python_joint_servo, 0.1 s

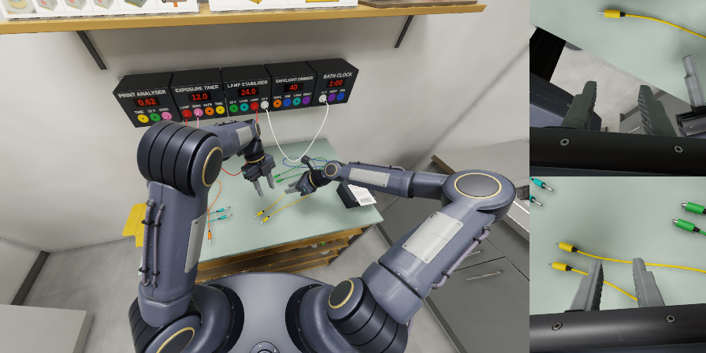R joints 42 49 49 105 -29 30 -43, 505 -109 117, 22 63 -74, 86 -48 -16, 30. L joints -45 47 -36 84 27 78 47, 436 -6 207, -31 -27 -91, 66 -75 0, 43. Torso joints 571. Base. Head 0 50. Camera 51 -2 740, 64 0 -77, 0 -100 0
right.servo_j([0.727, 0.863, 0.863, 1.830, -0.504, 0.520, -0.758])
right.gripper.move(0.030)
left.servo_j([-0.779, 0.818, -0.630, 1.461, 0.474, 1.353, 0.824])
left.gripper.move(0.043)
torso.move(0.571)
base.move(0.000, 0.000, 0.000)
head.move(0.000, 0.871)

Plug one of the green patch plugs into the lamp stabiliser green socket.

right.servo_j([0.739, 1.023, 0.878, 1.680, -0.564, 0.649, -0.966])
left.servo_j([-0.723, 0.883, -0.556, 1.477, 0.608, 1.332, 0.828])
